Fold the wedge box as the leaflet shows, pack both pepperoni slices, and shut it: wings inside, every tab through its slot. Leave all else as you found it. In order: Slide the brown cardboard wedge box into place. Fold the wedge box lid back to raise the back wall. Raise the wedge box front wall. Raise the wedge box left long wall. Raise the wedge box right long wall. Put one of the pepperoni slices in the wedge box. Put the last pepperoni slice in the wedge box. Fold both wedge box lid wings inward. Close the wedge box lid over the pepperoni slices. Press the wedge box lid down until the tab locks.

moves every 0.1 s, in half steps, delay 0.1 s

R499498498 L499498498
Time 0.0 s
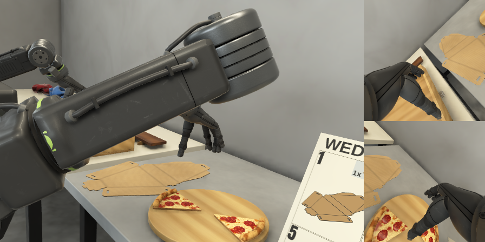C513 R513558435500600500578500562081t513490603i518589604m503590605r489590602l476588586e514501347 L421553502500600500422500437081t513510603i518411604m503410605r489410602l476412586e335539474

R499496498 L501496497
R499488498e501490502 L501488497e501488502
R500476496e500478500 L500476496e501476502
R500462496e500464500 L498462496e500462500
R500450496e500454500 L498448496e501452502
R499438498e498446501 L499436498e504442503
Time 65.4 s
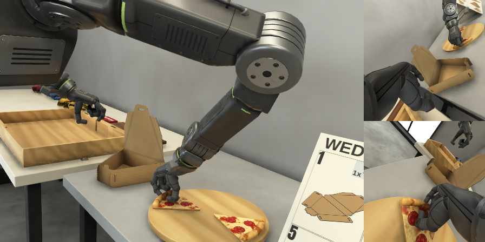C513 R496592437500600500432500573012t514522590i515556591m505537559r492534553l483533548e533499370 L435561496526597501403526497018t514482590i514439592m505464562r492466556l482467550e329507500

Rr500500498l500500498
hold
Rm500500498r500500498l500500498
R499498498
R499490498
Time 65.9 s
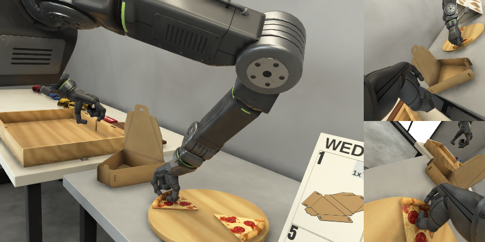C513 R496592437500600500432500573011t514523590i514555591m505537555r492533550l482533545e533499370 L435561496526597501403526497018t514482590i514439592m505464562r492466556l482467550e329507500

R499474498m500501498r500501499l500501499
R499456498t500507498i501493497r500501499
R492434506500506500500
R482414516500516500500
R465410533500534500500i501493498r499501499l500501499
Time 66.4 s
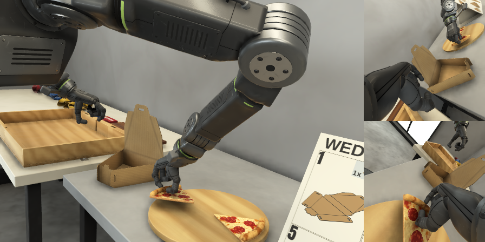C513 R495586437500600500433500574009t515524590i515554591m505538553r492534548l482534544e533496368 L435561496526597500403526497018t514482590i514439592m505464562r492466556l482467550e329507500

R448422551500554500500
R435438566500574500500
R431454575500590500500t500507497i501492496r500501499
R435462579504602499500
R441470580507608499500
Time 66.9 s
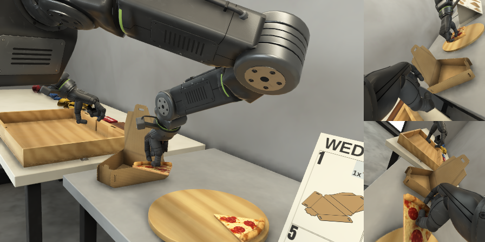C513 R485573447501600497466503594008t515524590i515553592m505538553r491535547l482535543e532499368 L435561496526597501403526497018t514482590i514439592m505464562r492466556l482467550e329507500

R447480585510606500500
R452494597512600499500
R457508603512588499500e436594635
R453518606512572499500e454520674
R457524600510556497500e468434711
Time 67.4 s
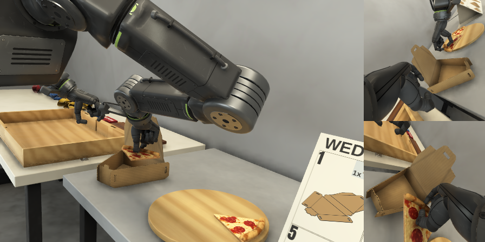C513 R476571466500600502530498595008t515525590i515553592m505538553r491536547l482535543e524519387 L435561496526597501403526497018t514482590i514439592m505464562r492466556l482467550e329507500

R462522594512542493500e465388717
R470520585513532490500e451390689
R480512565e449422632
R487506538506512495500e464454577
R494500518e480480536
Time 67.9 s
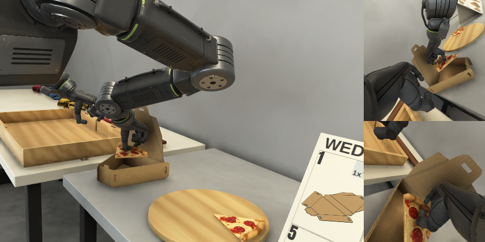C513 R469576483505600508553490584008t515525590i515553592m505538553r491536547l482535543e517506423 L435561497526597500403526497018t514482590i514439592m505464562r492466556l482467550e329507500

R498498504502502499500
hold
hold
hold
hold
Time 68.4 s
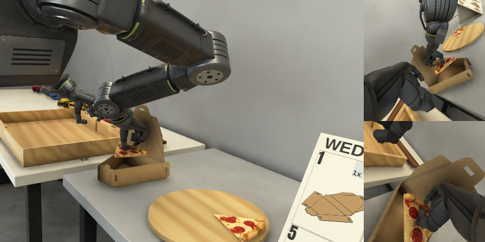C513 R468576484506599509554489584008t515525590i515553592m505538553r491536547l482535543e514504427 L435561496526597500403526497018t514482590i514439592m505464562r492466556l482467550e329507500

hold
R502498496
hold
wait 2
R502510499502504499500e491494512
R504522502505506496500e482494522
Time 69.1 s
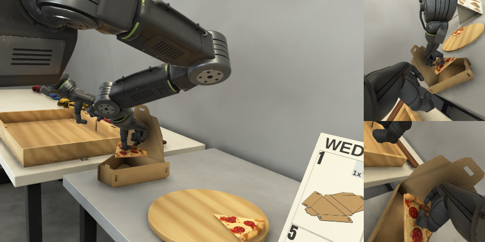C513 R469576484506599509554489584008t515525590i515553592m505538553r491536547l482535543e514504427 L435561496526597500403526497018t514482590i514439592m505464562r492466556l482467550e329507500

R505536503509510493500e469488538
R505546506514510492500e458490546
R505552503515508490500e455498543
R504556502515504490500e458512533
R503558500511502491500e468532515
